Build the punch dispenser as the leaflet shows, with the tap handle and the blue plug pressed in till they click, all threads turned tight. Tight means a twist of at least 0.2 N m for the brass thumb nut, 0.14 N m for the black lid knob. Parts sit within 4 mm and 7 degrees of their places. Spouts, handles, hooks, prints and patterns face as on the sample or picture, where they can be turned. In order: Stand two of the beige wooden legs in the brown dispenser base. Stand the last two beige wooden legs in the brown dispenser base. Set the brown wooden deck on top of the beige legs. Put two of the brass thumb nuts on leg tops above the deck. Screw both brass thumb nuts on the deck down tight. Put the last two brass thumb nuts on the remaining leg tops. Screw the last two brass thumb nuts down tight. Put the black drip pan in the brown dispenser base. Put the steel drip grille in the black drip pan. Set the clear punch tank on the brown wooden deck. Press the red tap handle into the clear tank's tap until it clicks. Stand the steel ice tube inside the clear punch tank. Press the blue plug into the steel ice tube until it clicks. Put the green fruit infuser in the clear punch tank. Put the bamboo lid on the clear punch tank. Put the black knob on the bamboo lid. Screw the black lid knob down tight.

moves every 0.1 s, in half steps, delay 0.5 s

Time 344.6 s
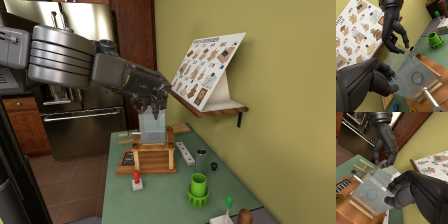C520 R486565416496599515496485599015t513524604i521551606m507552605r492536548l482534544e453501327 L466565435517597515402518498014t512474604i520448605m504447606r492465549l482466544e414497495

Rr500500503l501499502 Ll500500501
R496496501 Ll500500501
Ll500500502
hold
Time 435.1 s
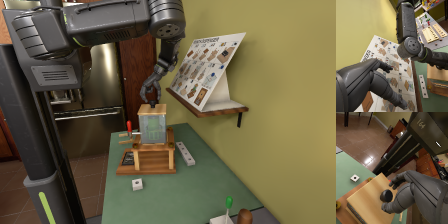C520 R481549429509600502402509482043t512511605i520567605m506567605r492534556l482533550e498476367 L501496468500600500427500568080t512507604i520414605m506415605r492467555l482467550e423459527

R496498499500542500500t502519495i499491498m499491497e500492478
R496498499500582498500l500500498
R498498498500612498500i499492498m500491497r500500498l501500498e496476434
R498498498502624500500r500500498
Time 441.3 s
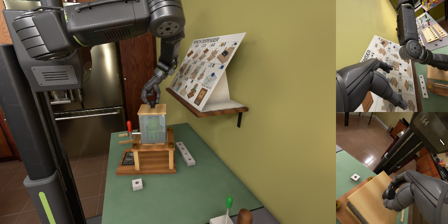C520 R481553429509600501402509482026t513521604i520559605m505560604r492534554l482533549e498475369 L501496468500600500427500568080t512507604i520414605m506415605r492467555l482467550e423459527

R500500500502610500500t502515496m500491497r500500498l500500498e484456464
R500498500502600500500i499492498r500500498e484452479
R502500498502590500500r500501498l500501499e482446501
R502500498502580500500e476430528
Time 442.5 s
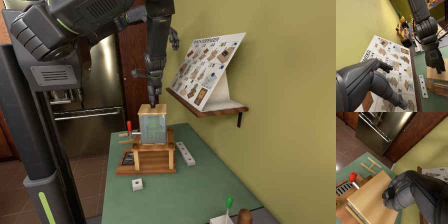C520 R481553429501600490488510599025t514521604i520559605m505559605r492534548l482534544e492458355 L500496468500600500427500568080t512507604i520414605m506415605r492467555l482467550e424459526

R502500498500584498500
R502500498502556498500t499515496m500492498r499501499l500501500
Re503504515
hold
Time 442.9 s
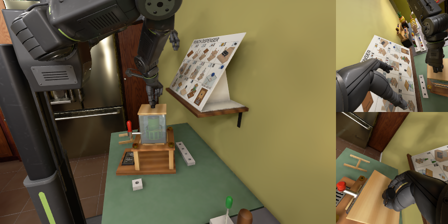C520 R481553429498600491526509596025t514521604i520559605m505559605r492535547l482534543e495469348 L501496468500600500427500568080t512507604i520414605m506415605r492467555l482467550e424459527

hold
hold
R498500498500500500500
hold
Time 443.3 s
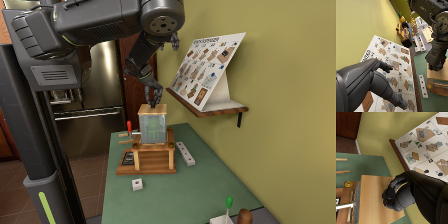C520 R481553429495600493567509574025t514521604i520559605m505559605r492535547l482535543e497476351 L500496468500600500427500568080t512507604i520414605m506415605r492467555l482467550e424459527

hold
hold
Rt499513497i499494499m500494498
R501498496500498500500t500505499i500497499m500497499
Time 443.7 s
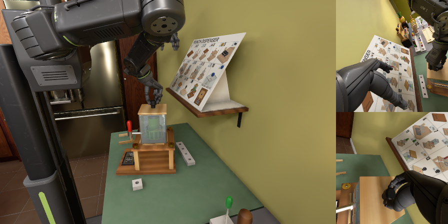C520 R481553429495600494570508571025t513521604i520558605m505559605r491536547l482535543e497476352 L500496468500600500427500568080t512507604i520414605m506415605r492467555l482467550e424459526

Rt500499500i500501500m500501500
R501496496500496500500t500499500
R501486496500486498500t500499500i500502500m500502500
R499476496500468500500t499499500i500503500m500503500
R496476497500438500500t499496500i500505500m500505500r500500501
R494486499500410502500t499494500i500506500m500506500l500500502e484454466
R494494499500394502500r500498505l501498504e483450481
R496496499500392500500r500499504l501498505e488464488
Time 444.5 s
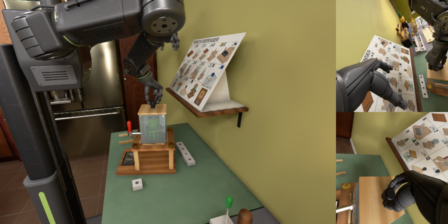C520 R481553429495600494570508571029t514518604i520560605m505560605r491536547l482535543e497476352 L500496468500600500427500568080t512507604i520414605m506415605r492467555l482467550e424459526

R500496500502394500500r501498504l500499503e495494493
R500496502502394500500t500499500r500499504l500500502e506534489
R500496502502390500500r500499504
R496498499502382500500r500500502l500500501
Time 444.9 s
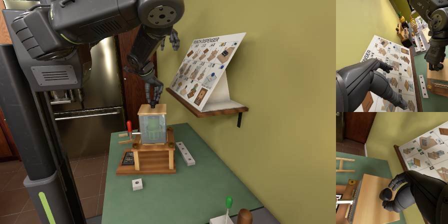C520 R481550429497600492546509588037t513515604i520564605m505565605r491536547l482535543e495471347 L501496468500600500427500568080t512507604i520414605m506415605r492467555l482467550e424459527

R492498499502376502500r500500501l500500501
R492498499501374504500e518564546
R492498499501374504500e515540562
R494498499502374502500e512524578
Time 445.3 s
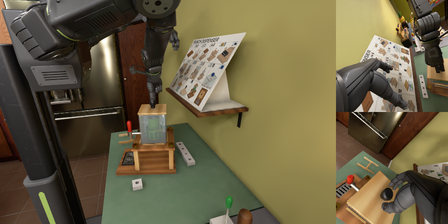C520 R482550429502599490486510599042t513512604i520567605m505567605r492534553l482534548e494468345 L500496468500600500427500568080t512507604i520414605m506415605r492467555l482467550e424459527

R496498499502376500500e506490587
R496498497500380500500e499462602
R498498498500412500500e495456580
R498498498498450500500
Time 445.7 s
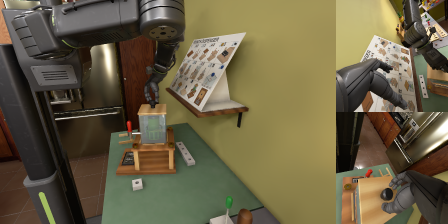C520 R482550428508599493427510568043t513512604i520567605m505567605r492533555l482534549e497480348 L501496468500600500427500568080t512507604i520414605m506415605r492467555l482467550e424459527

hold
hold
hold
hold
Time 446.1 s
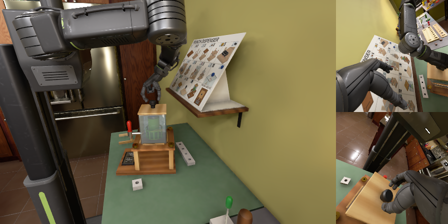C520 R481550429509600500400509503043t513512604i520567605m505567605r492533555l482534549e499480361 L501496468500600500427500568080t512507604i520414605m506415605r492467555l482467550e423459527

hold
R498514500t500502500i500498500m500498500l501499501
R498526500502500500500t500508500i500493500m500493500
R498524498t500512500i500488500m500488500
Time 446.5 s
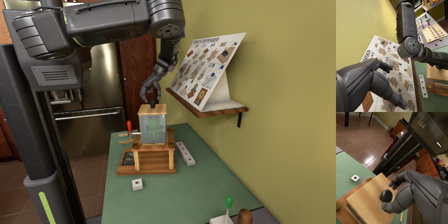C520 R481549429509600501402509481043t513512604i520567605m505567605r492533555l482534549e498476367 L500496468500600500427500568080t512507604i520414605m506415605r492467555l482467550e423459527

R498512498t500503500i500499500m500499500
R496502497500502500500t500508498i499497499m500497499r500501499l500500499
R496500497500508500500t501513497i499495499m500495498r500500498l500500498
R496500497500542500500t501517496i499492499m499492498r500500497e500494478
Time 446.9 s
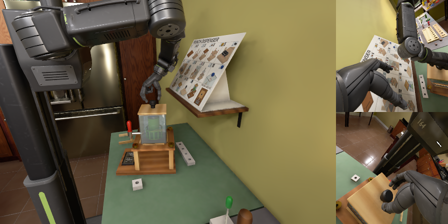C520 R481550429509600501402509482042t513512604i520566605m505567605r492533555l482534549e498477367 L501496468500600500427500568080t512507604i520414605m506415605r492467555l482467550e423459527

R498498500500582500500l501500498
R498498500500612500500t502517496i499492499m499491498r500500498l501500498e497478432
R498500500502624500500i499491498r500500498
R500500498502624500500r500500498l500500498e488456437
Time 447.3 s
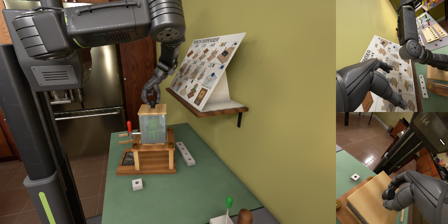C520 R481553429509600502402509482030t513519604i520561605m506561605r492533555l482533550e498479367 L501496468500600500427500568080t512507604i520414605m506415605r492467555l482467550e423459527

R500500498502618500500r500500498l500500498
R502500498502610500500e483448472
R502500500502600500500t502516495m500490497r500501498l500500498e483448484
R502500500502590500500e481440504
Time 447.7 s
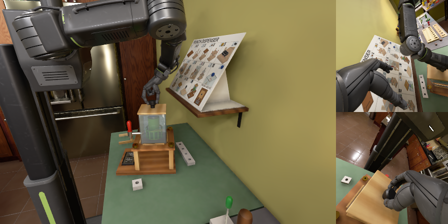C520 R481553429509600498402509518026t512521604i520559605m505560605r492533552l483533547e498477361 L500496468500600500427500568080t512507604i520414605m506415605r492467555l482467550e423459527

R502500498502582500500e476428528
R500500498500572500500e483448525
R498500498500564502500m500491497r500501499l500501499
R498500498500562500500
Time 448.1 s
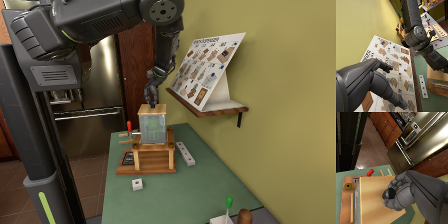C520 R481553429506600493436510577025t512521604i520558605m505560605r492533550l482533545e496469353 L500496468500600500427500568080t512507604i520414605m506415605r492467555l482467550e424459527

R502500498502564498500
R503500496502570498500
R503500496502578498500r499501499l500501500
R503500496500588498500e514556503
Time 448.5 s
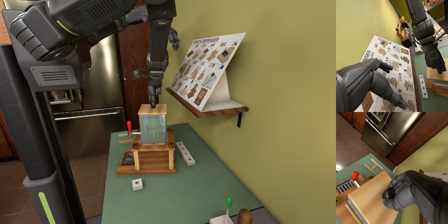C520 R481553429502600491481509598025t513521604i520559605m505560605r492534549l482533544e492458355 L500496468500600500427500568080t512507604i520414605m506415605r492467555l482467550e424459526

R502500498500598498500
R502500498500582498500
R503500496502552500500
hold
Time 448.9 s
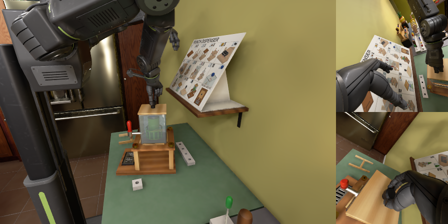C520 R481553429498600491516509598025t513521604i520558605m505560605r492535548l482534543e495467348 L501496468500600500427500568080t512507604i520414605m506415605r492467555l482467550e424459527

R501500496500508500500
Rt499517495
hold
Rt499512497i499494498m500494498
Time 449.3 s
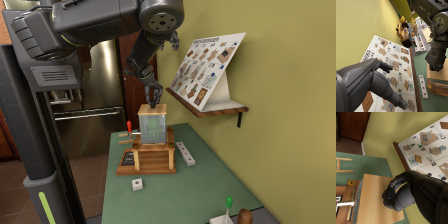C520 R481553429495600493562509578025t514521604i520558605m505559605r491536547l482535543e497475350 L500496468500600500427500568080t512507604i520414605m506415605r492467555l482467550e424460526

R498500498t500503500i500498500m500498500
R498498498502498500500t500499500i500501500m500501500
Rt500499500i500502500m500502500
R498496498500496500500t500499500i500502500m500502500
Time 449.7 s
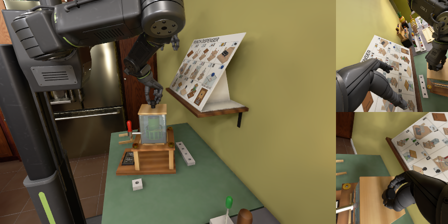C520 R481553429494600494570508571025t514521604i520558605m505559605r491536547l482535543e497477351 L500496468500600500427500568080t512507604i520414605m506415605r492467555l482467550e424460526

R498486500500486500500t500499500i500503500m500503500
R497476504500466500500t499494500i500506500m500506500r500500501l500500501e493468482
R495478503500434500500t499493499i500506500r500500503l501498502e487458473
R496486501500408500500t499494500r500499503l501498505e483448474
R496494499500394500500t499497500i499502500r500498505l500499503e483450483
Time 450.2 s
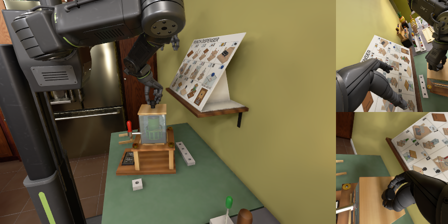C520 R481553429494600495570508571029t514518605i521559605m505560605r491536547l482535543e497477351 L500496468500600500427500568080t512507604i520414605m506415605r492467555l482467550e424460526

R498496500500394500500r500500503l500500502e490472488
R500496500502394500500t500501500r500501503l500500501e498500487
R500496502504394501500t500501500r500500502l500500501e508542489
R498496502504388501500r500500502l500500501
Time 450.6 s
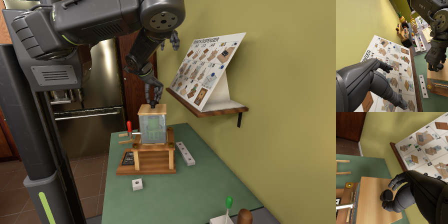C520 R481550430495600493556508582039t513514605i521565605m505566605r491536548l482535544e496473349 L501496468500600500427500568080t512507604i520414605m506415605r492467555l482467550e424459527

R496498501502382500500l501500501
R492498499502376500500r500500501l501500501
R492498499502374502500l501500501e516562544
R492498499502374502500r500499501l500500501e514542566
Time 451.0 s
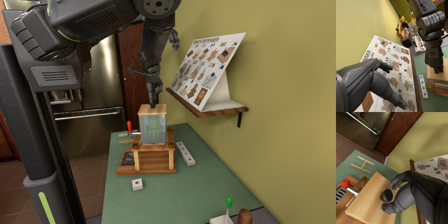C520 R481550429500599490500510599043t513511604i520567605m505567605r491535553l482533547e494468346 L500496468500600500427500568080t512507604i520414605m506415605r492467555l482467550e424459526

R494498499502374502500l500500501e510516575
R496498499502376500500l500500501e505486593
R496498497502382500500e497458599
R498498498500416500500e494454576
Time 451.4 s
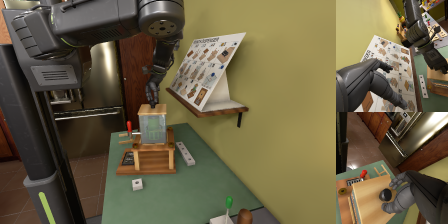C520 R482550430506599492439510579043t513511604i520567605m505567605r491535554l482533548e497479347 L501496468500600500427500568080t512507604i520414605m506415605r492467555l482467550e424459527

R498498498500454500500
hold
hold
hold
